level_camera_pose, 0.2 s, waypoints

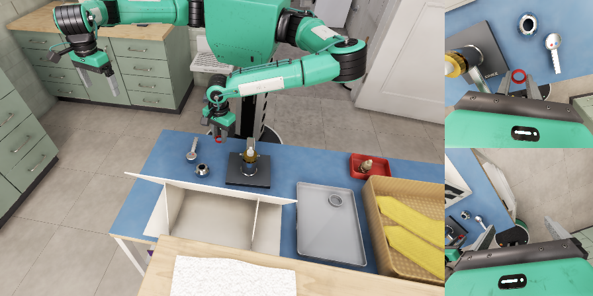R -399 458 713, 0 100 0, -90 0 44, 110. L -19 653 676, 0 100 -1, -79 0 61, 32. Camera 759, -1 72 69, 100 1 0
R400614428500600500410500544110 L495663419500600499421500561032

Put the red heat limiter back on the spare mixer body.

R400615428500600500410500544110 L502652414500600499411500546018
